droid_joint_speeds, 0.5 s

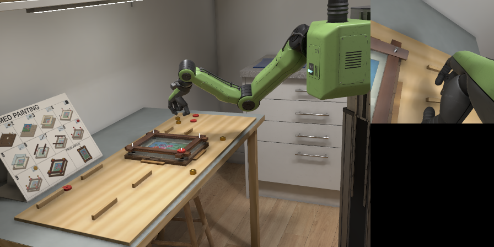R joints 30 32 95 -114 47, 513 -428 121, -18 4 -98, 45 -89 -12, 27, tips 16 18 107, 16 76 107, 6 43 74, -10 40 66. Torso joints 678. Base. Camera 817 1322 648, -17 -94 -30, -98 20 -7

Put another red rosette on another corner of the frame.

[0.07, 0.19, -0.42, -0.01, 0.45, 0.72, 0.000, 0.000, 0.000, 0.000, 0.000, 0.000, 0.000, 0.000, 0.000, 0.000, 0.000, 0.000, 0.000, 0.000, 0.000, 0.000]
